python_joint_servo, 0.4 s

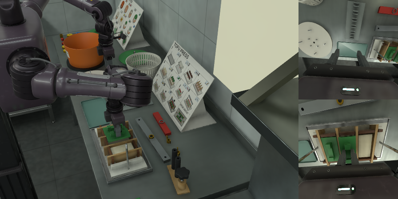R joints 83 24 -111 111 -70 -15 -3, 346 -60 108, 0 0 -100, -1 -100 0, 15. L joints 116 62 -125 119 -74 5 -37, 410 281 231, 0 0 -100, -1 -100 0, 56. Torso joints 883. Base. Camera 124 -1076 1008, 28 77 -58, 94 -35 -2
right.servo_j([1.446, 0.414, -1.939, 1.946, -1.219, -0.261, -0.057])
right.gripper.move(0.015)
left.servo_j([2.027, 1.083, -2.181, 2.072, -1.290, 0.081, -0.640])
left.gripper.move(0.056)
torso.move(0.883)
base.move(0.000, 0.000, 0.000)

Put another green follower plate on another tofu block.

right.servo_j([1.442, 0.413, -1.941, 1.942, -1.215, -0.264, -0.061])
right.gripper.move(0.007)
left.servo_j([2.027, 1.084, -2.181, 2.072, -1.290, 0.081, -0.641])
